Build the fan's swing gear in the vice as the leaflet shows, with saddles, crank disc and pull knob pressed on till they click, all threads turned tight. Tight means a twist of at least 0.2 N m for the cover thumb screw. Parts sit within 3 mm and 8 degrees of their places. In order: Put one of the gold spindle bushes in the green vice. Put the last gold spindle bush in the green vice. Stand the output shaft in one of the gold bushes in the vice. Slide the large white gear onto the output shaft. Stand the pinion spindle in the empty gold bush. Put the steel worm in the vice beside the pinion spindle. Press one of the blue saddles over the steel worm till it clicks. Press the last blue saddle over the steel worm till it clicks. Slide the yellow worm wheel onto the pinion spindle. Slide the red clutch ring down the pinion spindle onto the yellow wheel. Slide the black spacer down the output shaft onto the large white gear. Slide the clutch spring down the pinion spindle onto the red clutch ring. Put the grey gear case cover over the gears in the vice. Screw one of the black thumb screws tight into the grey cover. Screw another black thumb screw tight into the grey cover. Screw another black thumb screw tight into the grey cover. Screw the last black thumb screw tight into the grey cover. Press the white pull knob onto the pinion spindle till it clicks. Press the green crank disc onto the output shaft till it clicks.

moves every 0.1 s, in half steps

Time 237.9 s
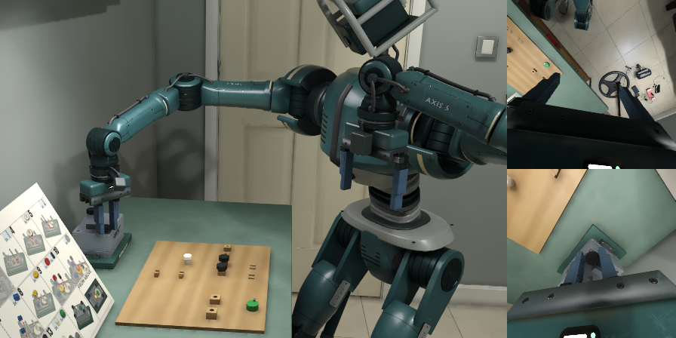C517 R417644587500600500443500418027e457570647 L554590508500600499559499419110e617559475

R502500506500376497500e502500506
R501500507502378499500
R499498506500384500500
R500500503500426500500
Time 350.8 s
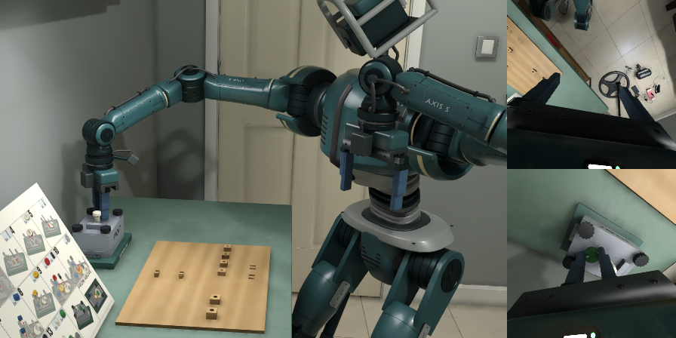C517 R408644609499600499563500422025e459567660 L554590508500600499559499419110e617559475

hold
hold
hold
R498502501500500500510
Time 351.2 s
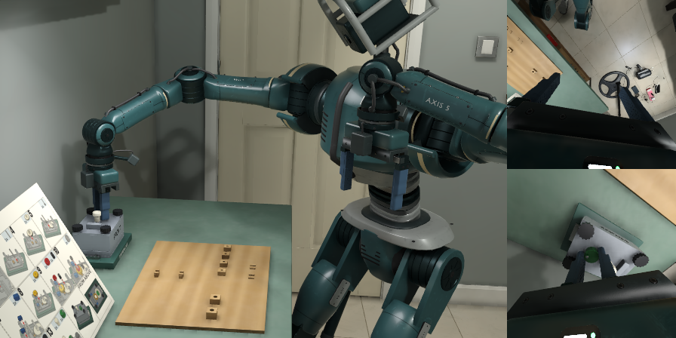C517 R408644609499600499563500422025e459567660 L554590508500600499559499419110e617558475

R498502501500500500509
hold
hold
R500494500
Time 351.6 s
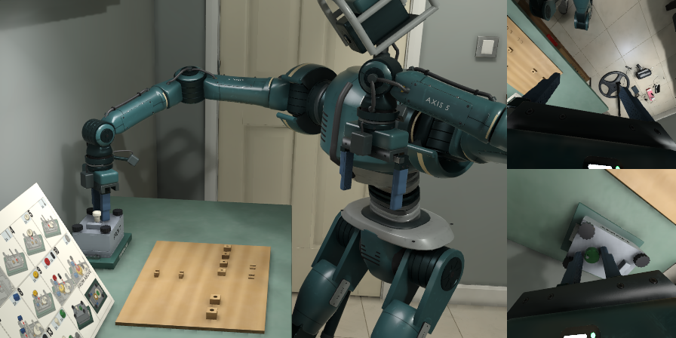C517 R408644609499600499563500422034e459568660 L554590508500600499559499419110e617558475

R500474500
R502448499
R507426499
R518418503e510464522
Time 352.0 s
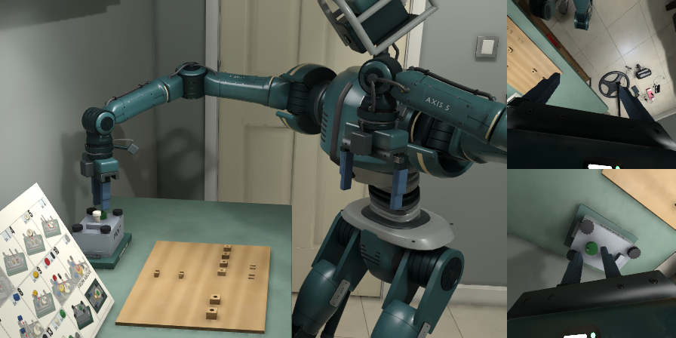C517 R408635609499600499563500422034e459564662 L554590508500600499559499419110e617558475

R535420508e516466536
R551426512499500498500e520468543
R549440512e520482543
R539458510e515490531
